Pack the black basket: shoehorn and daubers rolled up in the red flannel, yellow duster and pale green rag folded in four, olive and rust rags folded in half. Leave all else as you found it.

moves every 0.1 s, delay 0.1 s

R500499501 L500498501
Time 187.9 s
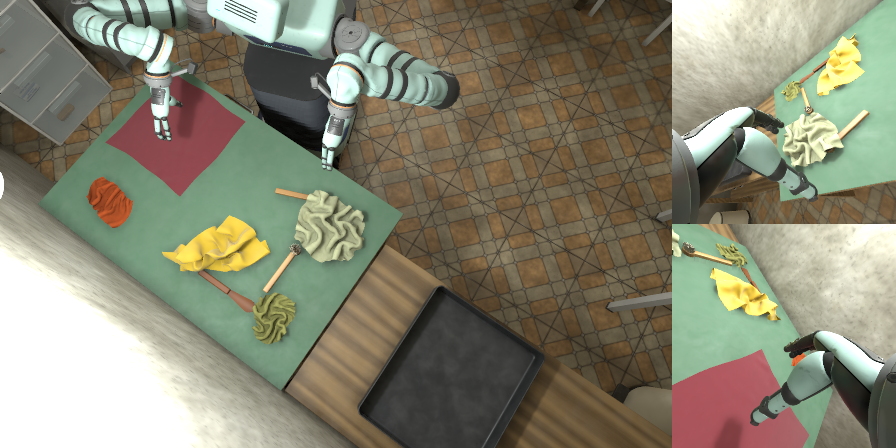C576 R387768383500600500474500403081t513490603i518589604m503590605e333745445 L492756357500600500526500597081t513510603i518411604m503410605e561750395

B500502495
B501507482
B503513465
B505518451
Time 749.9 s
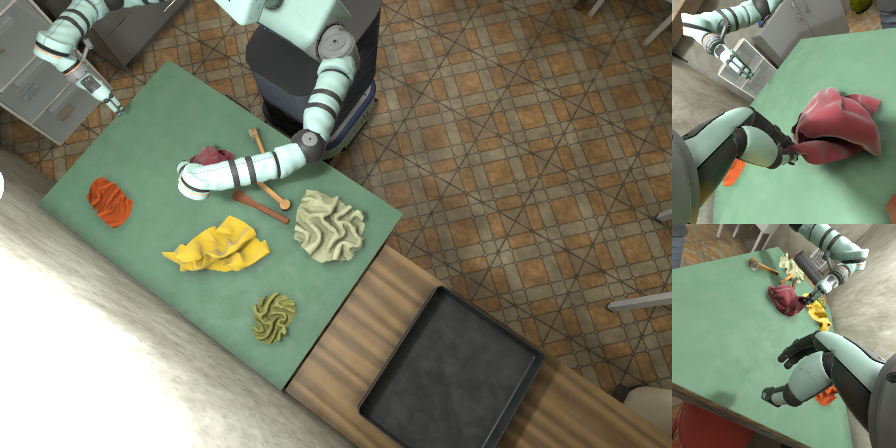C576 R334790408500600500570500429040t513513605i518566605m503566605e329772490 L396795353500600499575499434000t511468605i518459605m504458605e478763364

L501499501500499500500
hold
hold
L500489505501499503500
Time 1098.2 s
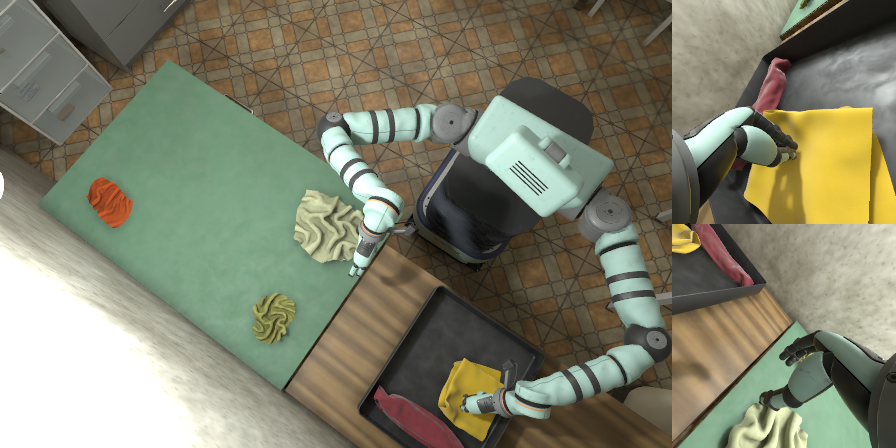C576 R512780291500600500451500413051t513507605i518571605m503571605e494763374 L579811205500600500594500534000t512465604i519458606m503458605e669760242

L491499499i499502499m500501499
L492498498t501497499
L492498498t501496499i499503499
L492499497
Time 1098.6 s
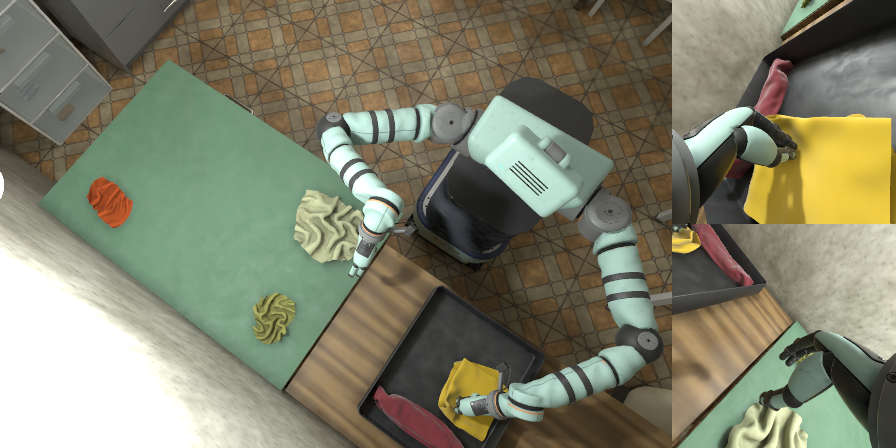C576 R512780291500600500451500413051t513507605i518571605m503571605e494763374 L575811204500600501594500534000t512464604i518457606m503459605e664760241

L492499497m501501500
L492499498t502488495i499509496m501506498
L491498499t504476489i497517492m501510496
L492498498t506467481i496522487m501513493
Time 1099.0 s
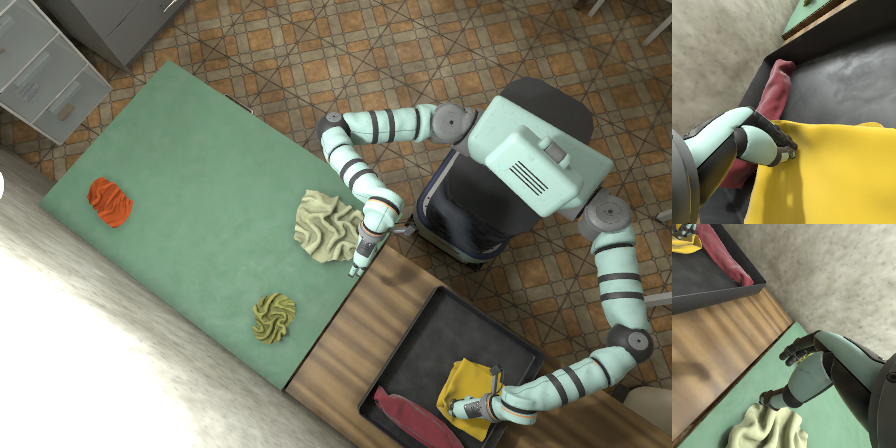C576 R512780291500600500451500413051t513507605i518571605m503571605e494763374 L571811202500600500594500534000t512462604i519459605m504460605e660762241

L492499498i496521488
L492499498
L492499498
L492499498t506472482
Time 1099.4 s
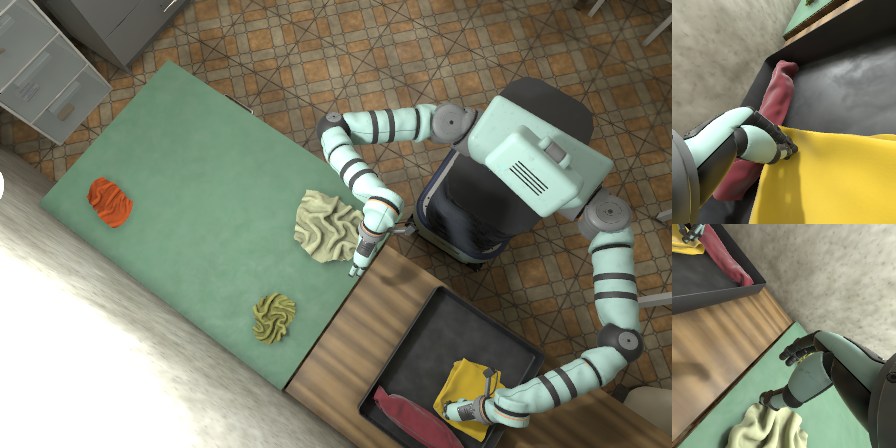C576 R512780291500600500451500413051t513507605i518571605m503571605e494763374 L567811200500600501594500534000t511459603i518462604m503460605e655763242

L492500498
L492500498
L492500499
L493500499
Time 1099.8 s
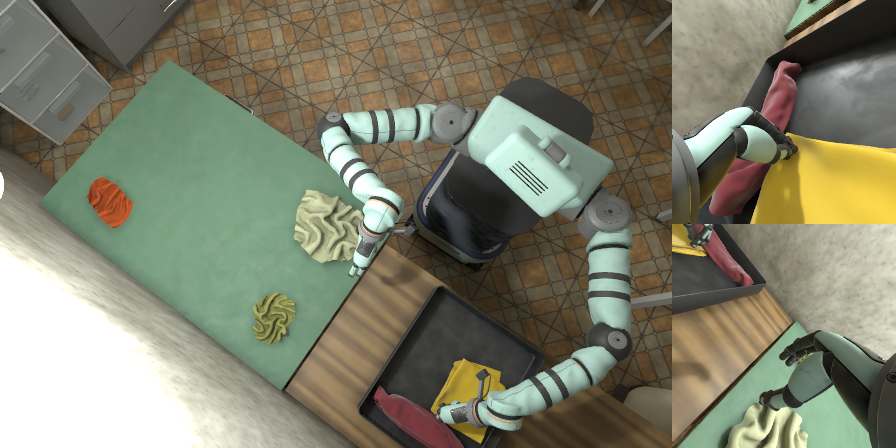C576 R512780291500600500451500413051t513507605i518571605m503571605e494763374 L563812199500600500594500534000t511459603i518462604m503460605e650764242

hold
hold
hold
hold
hold
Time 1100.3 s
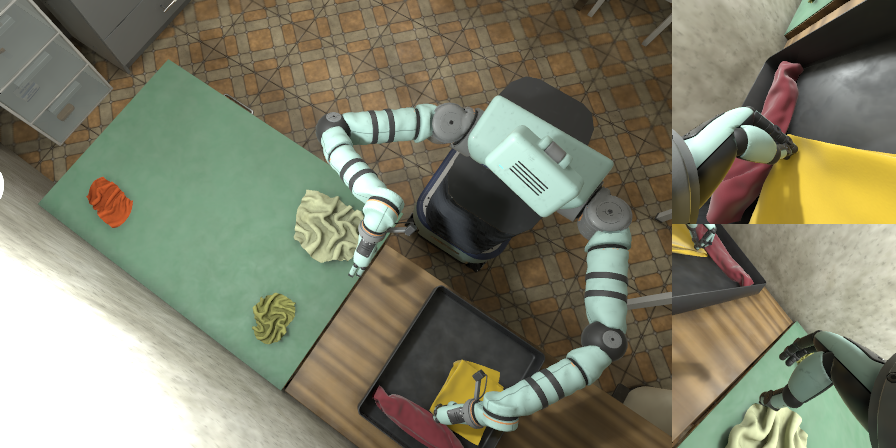C576 R512780291500600500451500413051t513507605i518571605m503571605e494763374 L562812199500600500594500534000t511459603i518462604m503460605e649764242

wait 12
L503487502500499500500
L505476502500497500500
L510473504500494500500
L514475507500492500500e513481501
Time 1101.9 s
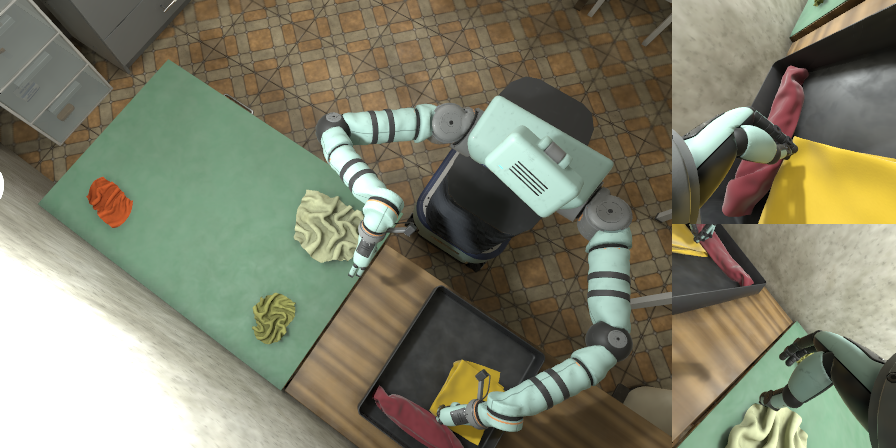C576 R512780291500600500451500413051t513507605i518571605m503571605e494763374 L564805200500600500592500539000t511459603i518462604m503460605e652760242

L518478508500490500500
L520480508500489500500t503493497i499504498m500502498
L521481509500488500500t501496498i500502499m500501499
L522481509500488500500t501497498i501501500m500500499
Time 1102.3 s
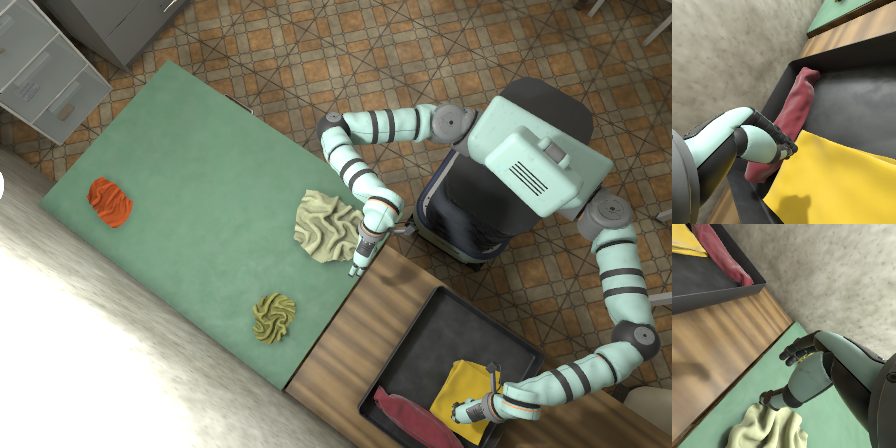C576 R512780291500600500451500413051t513507605i518571605m503571605e494763374 L572796203499600500584501554000t511460603i518459605m503459605e662751243

L522481509501488500500t501499499i501501500
L521481509501488500500t500501500i500501500m499500500
L521482509500489499500t500502500i499500500
L521482509500489499500t500501500
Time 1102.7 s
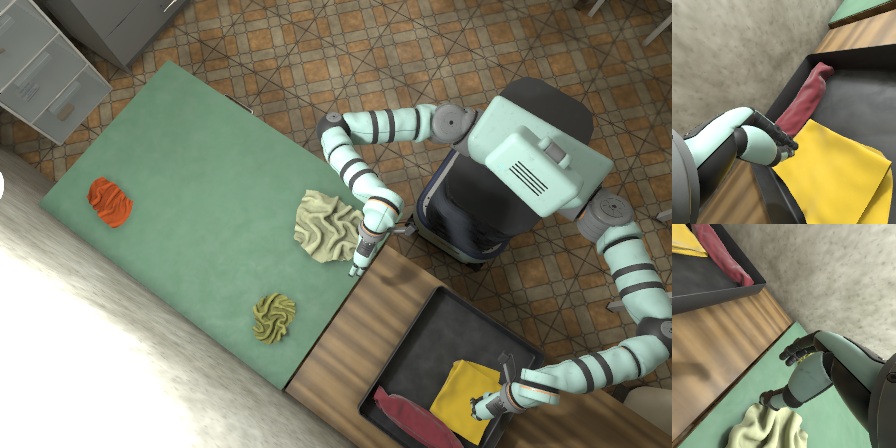C576 R512780291500600500451500413051t513507605i518571605m503571605e494763374 L582789206499600500573501568000t511462603i520458605m502458605e671745246

L519484508501490499500m501500500
L515487507501492499500i500501500m501500500
L509492504500495500500t500499500
L503496501500498500500
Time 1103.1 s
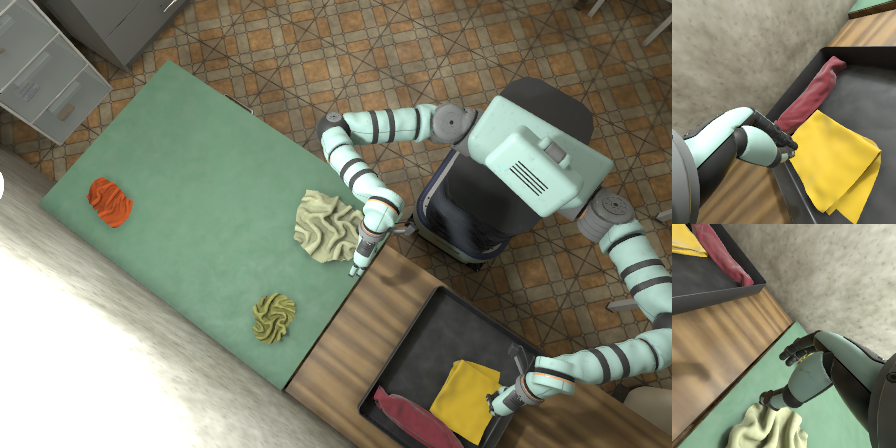C576 R512780291500600500451500413051t513507605i518571605m503571605e494763374 L588784209499600500564501577000t511462603i519458605m503458606e676742248

hold
Lt500500499
hold
hold
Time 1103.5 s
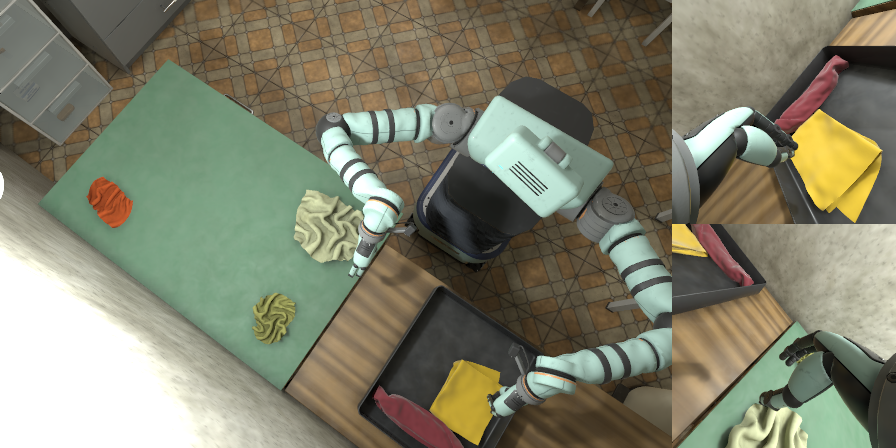C576 R512780291500600500451500413051t513507605i518571605m503571605e494763374 L588784209500600500564500577000t511462603i519458605m503458606e676742248

Lt500499500
L501498501t500498500 B500496500
B499487500
B497477500
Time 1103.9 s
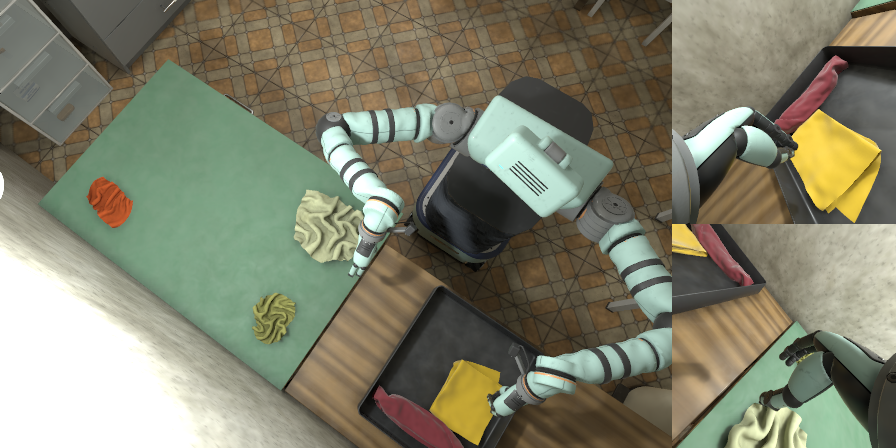C576 R511780291500600501451500413051t513507605i518571605m503571605e492763376 L587784210499600501564500577000t511462603i519458605m503458606e674741249

Lt500500499i500501500 B496467500
B495458500
B495450500
Lt500499500 B494443500
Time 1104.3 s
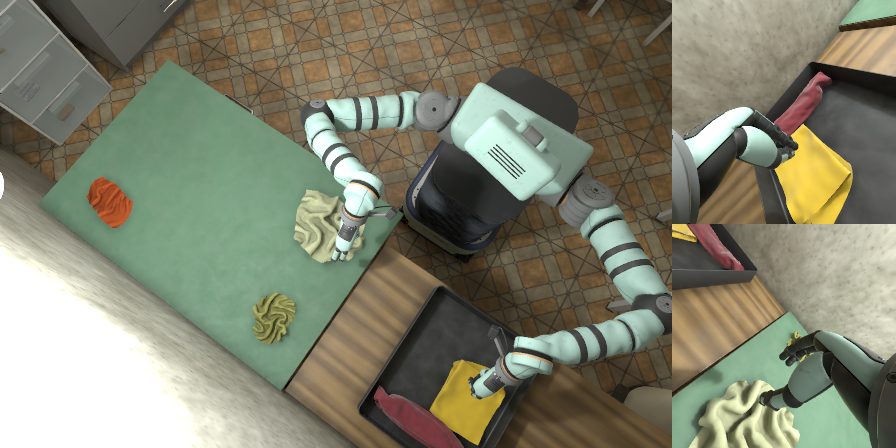C576 R497780304500600500451500413051t513507605i518571605m503571605e479763388 L573784222500600500564500577000t511462602i520459605m503458606e660741261

B493439501
B493436501
B493434500
B493434500
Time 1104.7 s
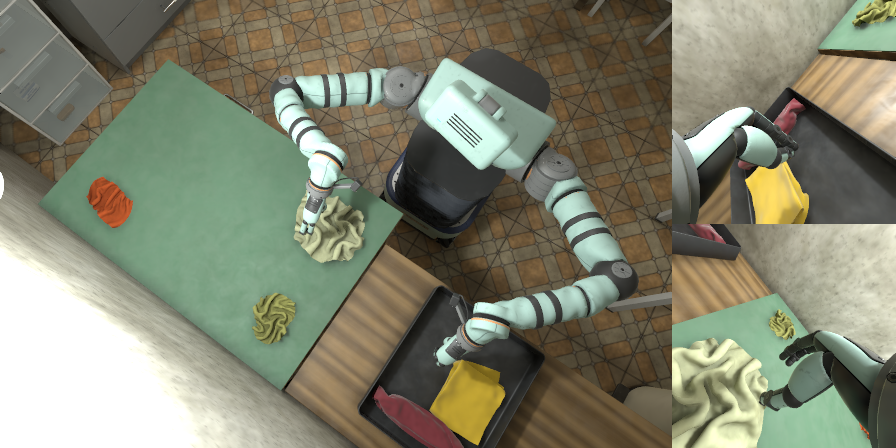C576 R476780322500600500451500413051t513507605i518571605m503571605e457763406 L552784241500600500564500577000t511462603i520459605m503458606e640741280

B493437500
B494441500
B494447500
B495454500
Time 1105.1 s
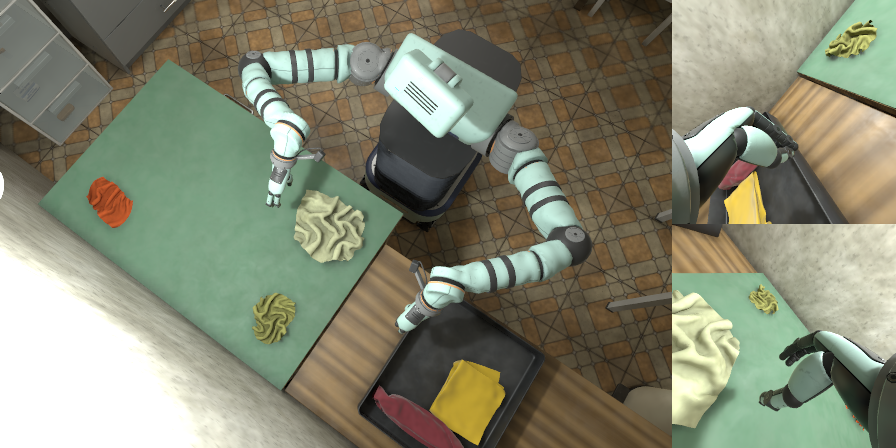C576 R455780340500600500451500413051t513507605i518571605m503571605e438763423 L532783258500600500564500577000t511462603i520459605m503458606e620741297

Lt500499499 B496462500
B497471500
B498481500
hold
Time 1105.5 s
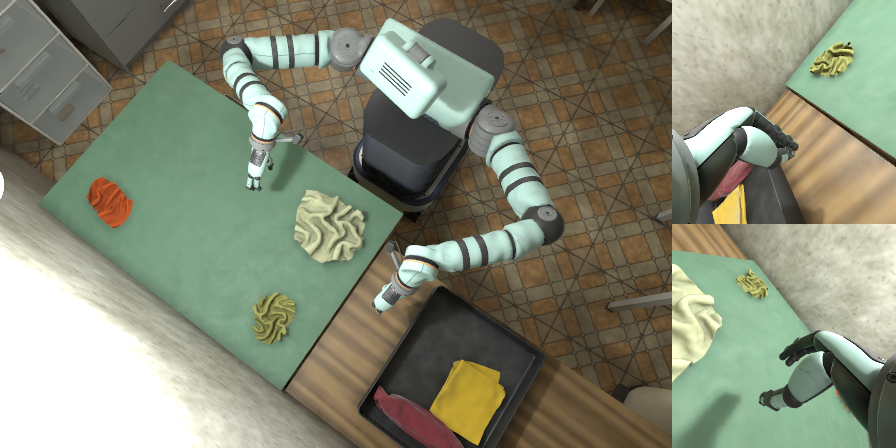C576 R445780349500600500451500413051t513507605i518571605m503571605e427763432 L522783267500600500564500577000t511462602i520459605m503458606e610742306

hold
hold
hold
hold
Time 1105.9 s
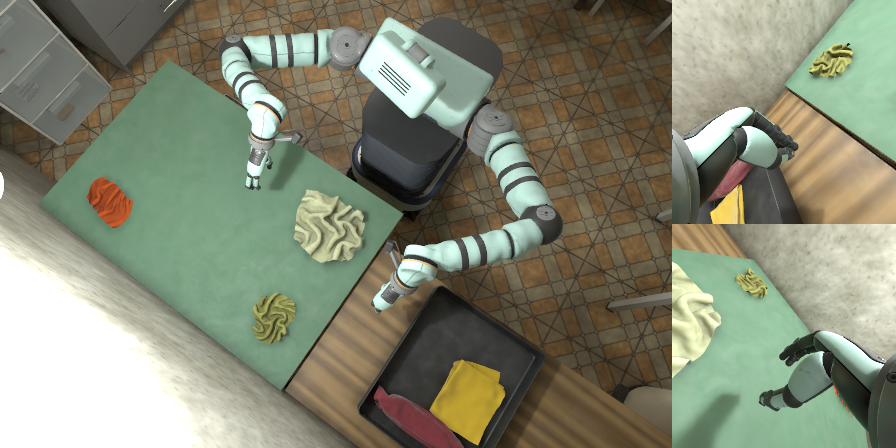C576 R446780348500600500451500413051t513507605i518571605m503571605e427763432 L522784267500600500564500577000t511462602i520459605m503458606e609742306

hold
hold
hold
R507501493500497500500t500505500i500495500m500495500 L498500509t500501500i501499500m500499500
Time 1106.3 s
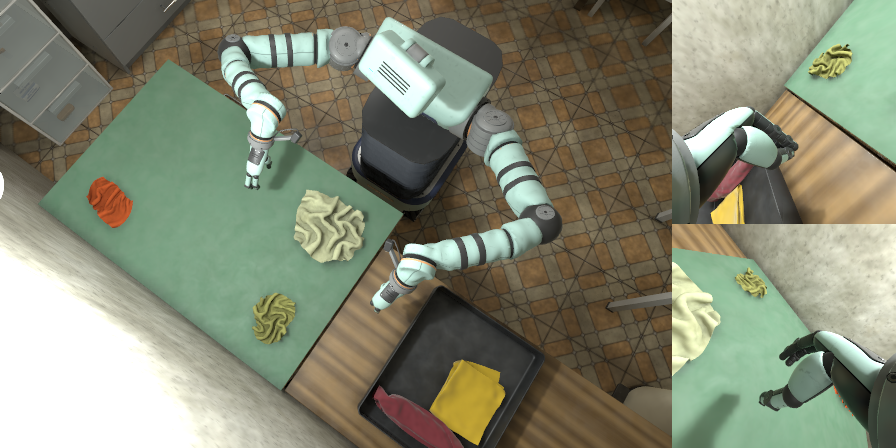C576 R446780349500600500451500413051t513507605i518571605m503571605e427763432 L522784267500600500564500577000t511462602i520459605m503458606e609741306

R512504485500495500500 L494501519t500510501i501490502m499491501
R515506480499494500500i500495500m500495500 L492502523t500521502i502481503m499482501
R517506478499493500500t500501500i500499500m500499500 L491502525499500500500t500524501i501475502m500482501
R518506477499492501500t500509499i500494499m500497499 L491502526t500517500i501481500m501487499
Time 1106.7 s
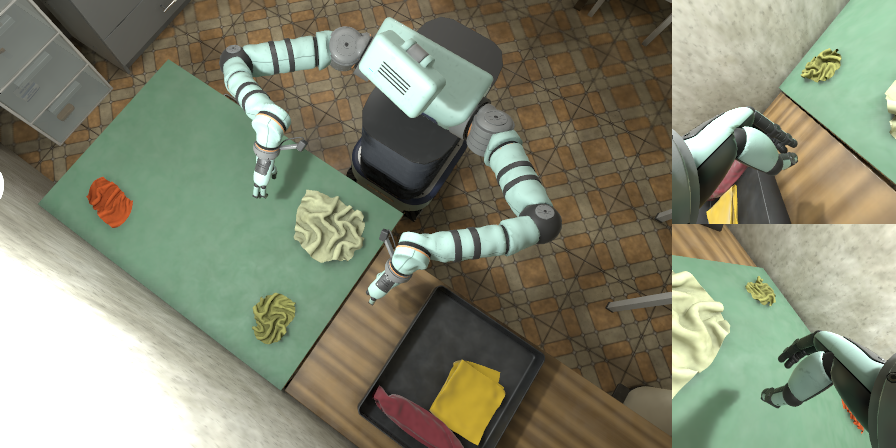C576 R452783340500600500459500409041t513512605i517566605m503566605e429766423 L518785276500600499564501577022t511479604i521446608m502443607e608740306

R518506478499492501500t500501500i500499500m500499500 L491502527500500501500i499489499m501492499
R518507478499492500500t500507499i500495499m500497499 L491503527t501502500i498492498
R518508478499492500500t500498500i500502500m500500501 L491504526i498497498
R516511480499493500500 L490508524500501500500
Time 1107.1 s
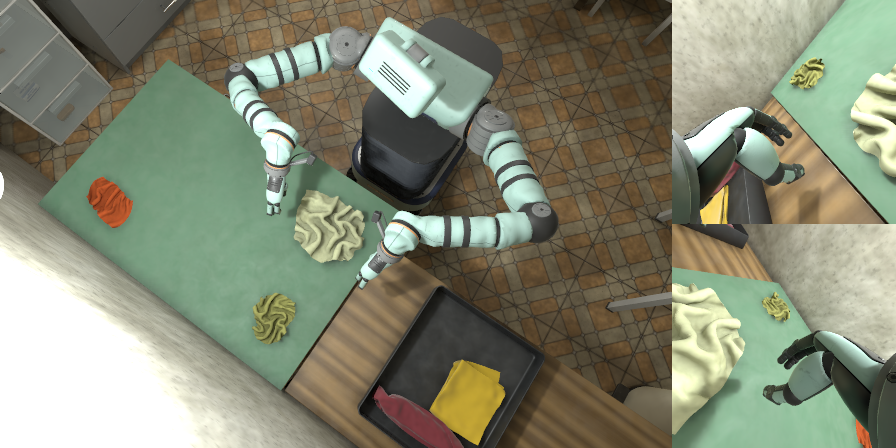C576 R459787330499600500471499404033t513517604i517562605m504564605e432770412 L514787287499600499564502577040t511487604i519433607m503436606e605739307

R515513482499493500500 L489511523i499501499
R514515484499494500500 L488514522t501499501i499501499
R513517486499495500500 L488517521500500500500
R512517488499495500500 L489517519e482501499
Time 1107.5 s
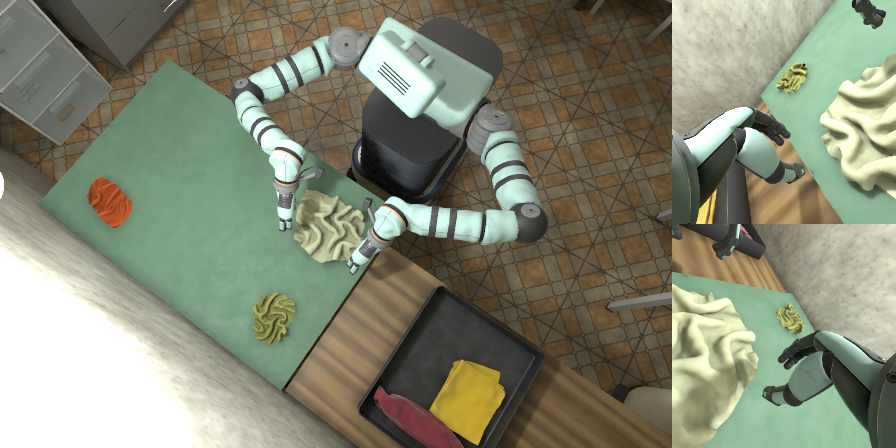C576 R465794322499600499480499402038t513514604i517565605m503565606e435776406 L509794297499600499564502577038t512486604i518435605m503435606e599739306

R511515489499495500500 L491515517
R509513491499496500500 L492512514
R507510493500497500500 L493510512
R504505496 L496505507
